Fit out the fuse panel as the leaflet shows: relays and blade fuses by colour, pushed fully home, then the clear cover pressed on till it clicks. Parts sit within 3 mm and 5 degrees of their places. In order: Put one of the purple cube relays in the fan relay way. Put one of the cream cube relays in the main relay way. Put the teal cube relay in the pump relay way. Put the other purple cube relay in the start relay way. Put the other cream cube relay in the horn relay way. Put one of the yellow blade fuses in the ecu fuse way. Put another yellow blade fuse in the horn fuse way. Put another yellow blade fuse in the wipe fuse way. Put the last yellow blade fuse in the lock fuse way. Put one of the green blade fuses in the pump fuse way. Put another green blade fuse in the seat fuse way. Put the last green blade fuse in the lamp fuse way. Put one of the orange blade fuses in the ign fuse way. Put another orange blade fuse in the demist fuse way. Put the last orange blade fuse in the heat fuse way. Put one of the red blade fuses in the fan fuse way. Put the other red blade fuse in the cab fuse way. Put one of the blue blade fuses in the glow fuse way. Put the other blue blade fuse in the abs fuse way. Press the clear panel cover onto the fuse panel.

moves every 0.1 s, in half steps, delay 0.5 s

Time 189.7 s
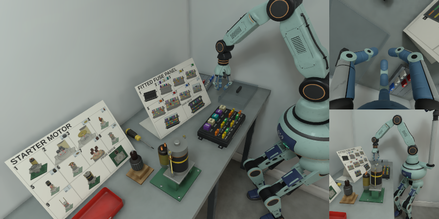C538 R561676526496600492416501554024t500477646i516509646m483510647e605562479

R467524543
R484532518
R495522503
R499506499500500500500
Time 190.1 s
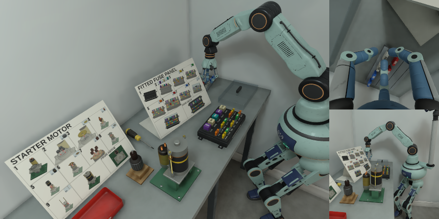C538 R545676548494599487414501550024t500477646i516509646m483510647e596579496

hold
R500500500
R500502500
R500512500
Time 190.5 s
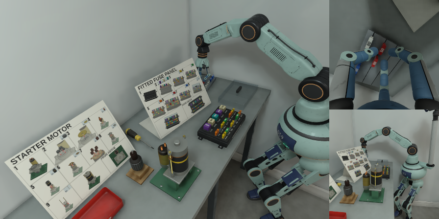C538 R539682556493599486413500549024t500477646i516509646m483510647e593588501

R500522500
R500528500
R500526500
R500514500
R500504500
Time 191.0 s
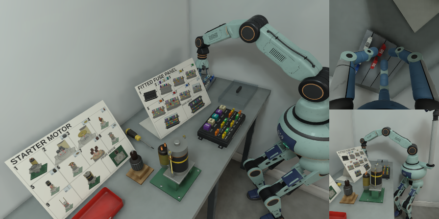C538 R539683556493599486413500549024t500477646i516509646m483510647e593588502

hold
hold
Rt500504500i496498500m504497500
hold
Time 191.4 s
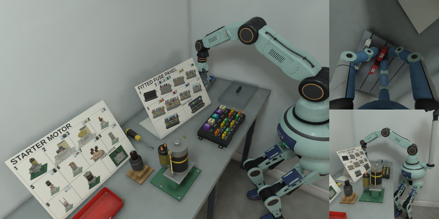C538 R538688556493599486413500549024t500477646i516509646m483510647e592590502

Ri496498500m504497500
Rt500504501i496498500m505497500
Ri496498500m505498500
R500498500t500504500i496497500m505498500
R500484500t500503500i496497500m505497500
R501466499t500501500i500499500m505497500
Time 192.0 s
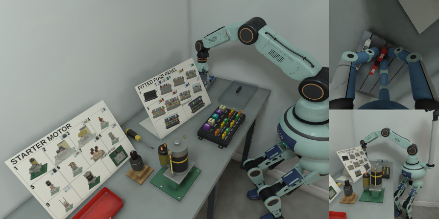C538 R538688556493599486413500549018t500480646i513508646m486508647e592590502

R505440491t500502499i498498499m502498499
R511424478t500516492i482489488m517489487
R525436450t500529481i468481471m531481470
R541464424500502500500t500536473i462478458m538477456
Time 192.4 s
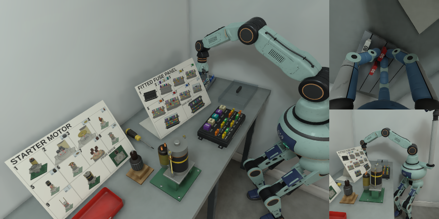C538 R539687556493599486413500549010t500483647i510506647m491506647e592590502

R549484405500504500500t500534475m536478458
R552494393499504499500m536478459
R547498387499504499500i464478460
R538500384499504499500
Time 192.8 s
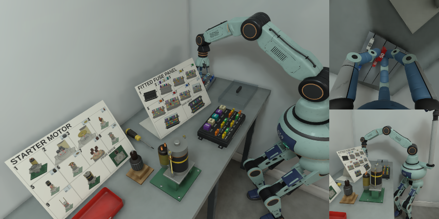C538 R541674552492599487413500549003t500485646i506504646m495504646e596579496

R525500381499504499500
R514500379499504499500
R507500381
R503500379499502499500
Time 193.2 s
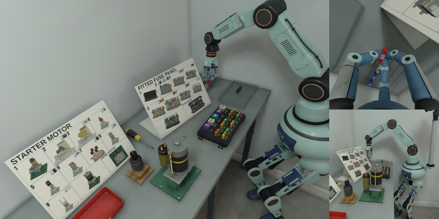C538 R552671531492599487414500552001t500487645i505504645m496504645e604562479

R501500378499504499500
R500500377500504500500
R500498377499504501500
R500498380497504500500
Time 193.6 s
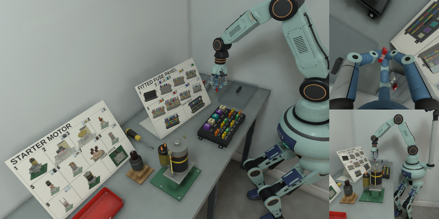C538 R557671505491599487416500554001t500487645i505504645m496504645e611554464

R500500380497504500500
R498500381497504500500
R498500394
R499502414499502499500
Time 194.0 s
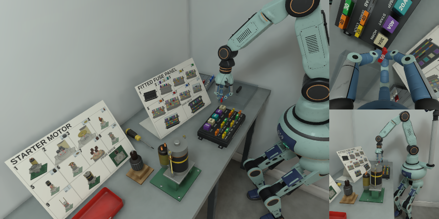C538 R558671478491599488418499557001t500487645i505504645m496504645e618549452

R498512448500502500500
R498520475
R498516493
hold
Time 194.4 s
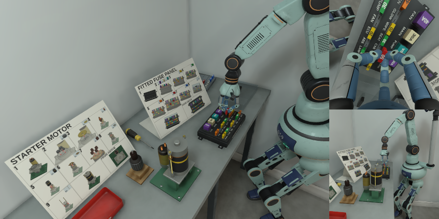C538 R559671452491599488419500559001t500487645i505504645m496504645e623547445

hold
hold
R501514499499506501500
R501526499499510501500
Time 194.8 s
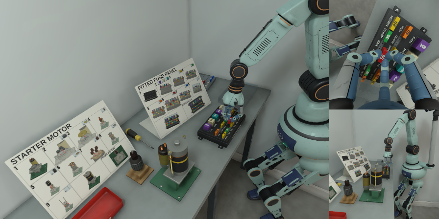C538 R559674442491599488420500560001t500487645i505504645m496504645e622547444

R501528499499508501500
R501524499499504501500
R501518499
R500510500
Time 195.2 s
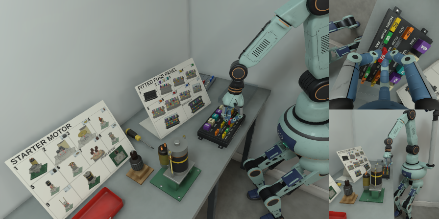C538 R559675442491599488420500560001t500487645i505504645m496504645e621548444

R500506500
hold
hold
R500510500
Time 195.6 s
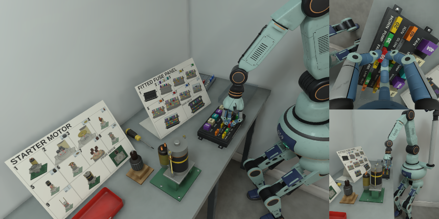C538 R559681441489599487423500564001t500487645i505504645m496504645e617549445

R500518500
R500524500
R501526499
R501526499t500531477
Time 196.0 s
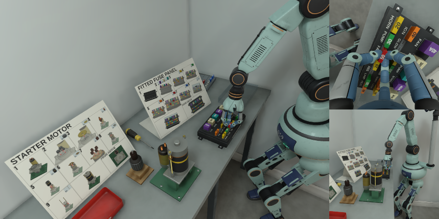C538 R559681441489599487423499564001t500488645i505504645m496504645e616549445

R500522500m535477460
hold
hold
R500510500t500531478
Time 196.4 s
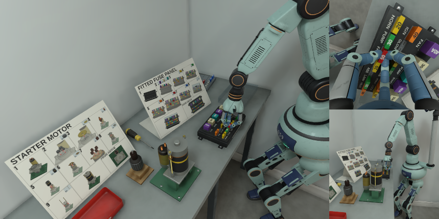C538 R559684442489599487423499564000t500488644i505504645m496505645e613550445

R500498500
R500496500
hold
hold
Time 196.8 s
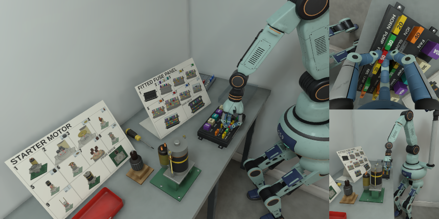C538 R559684442488598487423499564000t500488644i505504645m497505644e613550445

Rt500500497i493495493m507494493
Rt500484499i511505502m487505502
Rt500487497
Rt500485497
R501500499t500499501i506503502m491504502
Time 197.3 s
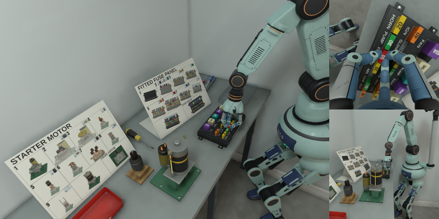C538 R559684442489599487423500564000t500488645i505504645m496505645e614550445

Rt500503503i502501500m497501500
Rt500506504m499500500
hold
Rm501500500
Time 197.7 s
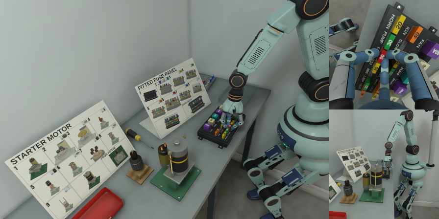C538 R559684442489599487423500564021t500475643i513508646m487508646e614550445

Rt500500501m501500500
hold
hold
R500482500
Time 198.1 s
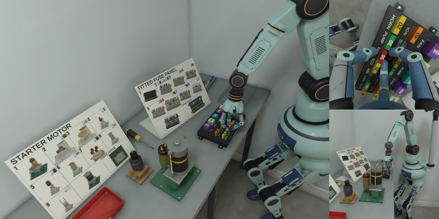C538 R559684441489599487423500564025t500477645i516509646m482510647e614550445

R500466503
R501464520
R504472544501498499500
R506484578503498497500
R508494606504496498500
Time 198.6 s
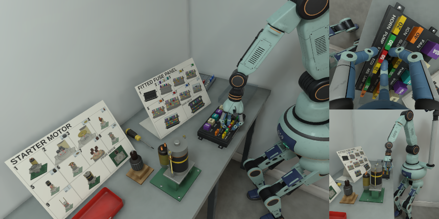C538 R559682441489599487423500564025t500477647i516509646m483510647e615550445

R512500620505494497500
R512502625505494497500
R509502626505496497500
R508502627505496497500
